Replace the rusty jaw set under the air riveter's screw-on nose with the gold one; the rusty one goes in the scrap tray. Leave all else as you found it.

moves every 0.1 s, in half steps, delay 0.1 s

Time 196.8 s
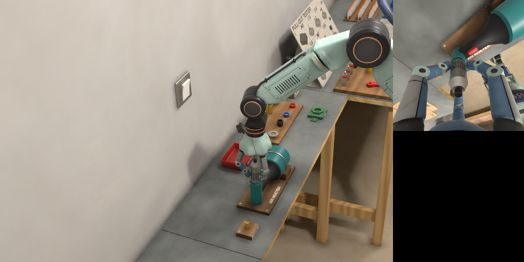C533 R528759586500600500600500495031t500478647i521512647m479512647e598648569

Rt500500499i495497500m505497500
R500500500500494500500i499499500m505497500
R500500500500472500500t500506497i495497497m505497497
R500500500500444500500t500513495i488493493m511494493
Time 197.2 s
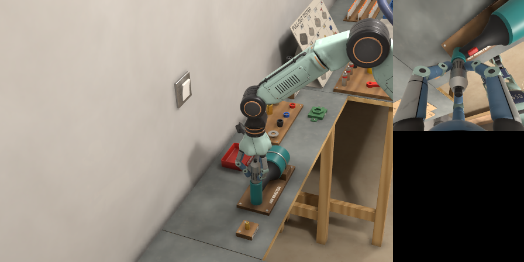C533 R528759586500600500600500505027t500478646i519511647m482510647e598648569

R500500500500418500500t500515495i486491492m513493492
R500500500502400500500t500513496i487490493
R500498500502390500500t500513495i486489492m514493493
R500498500500390498500t500514494i485487491m516492492
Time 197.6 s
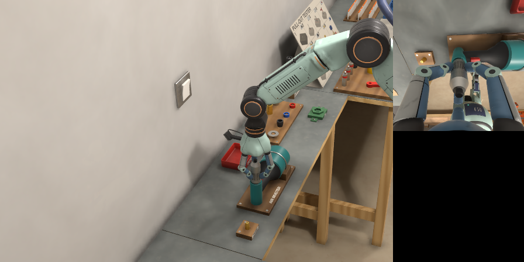C533 R527759586500600500572500569024t500481647i517512647m482509646e598647569

R500500500500390498500t500515493i483486489m518491490
R500500500500390500500t500516493i482485489m519491490
R500498500500390500500
R500498500502390499500
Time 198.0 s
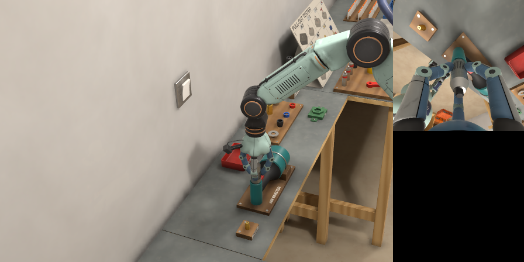C533 R528759586500600500499500600024t500481646i517512646m483510646e598648569

R500500500502388499500
R500500500500390500500
R498498500500390500500
R498498500502390499500i483484489
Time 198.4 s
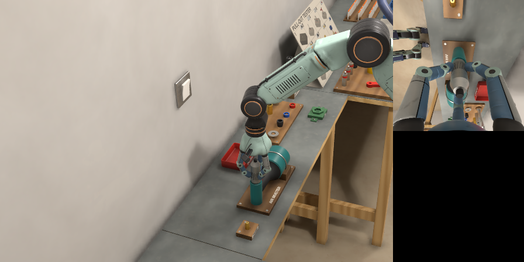C533 R528759586500600500433500574024t500481646i517512646m483510646e598648569

R498500500502388499500
R499500498500390500500
R499498498500392500500i483484489m520492490
R499500498500388500500
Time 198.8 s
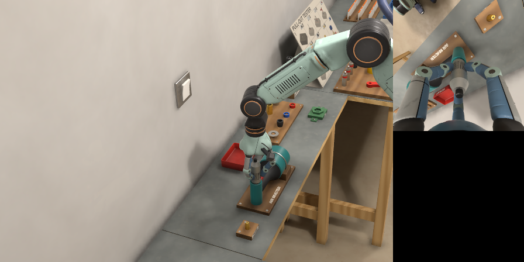C533 R528759586500600500400500490024t500481647i517511646m483510646e598648569

R499500498502388500500
R500498498502390500500
R501500496500390498500
R501500496500392498500
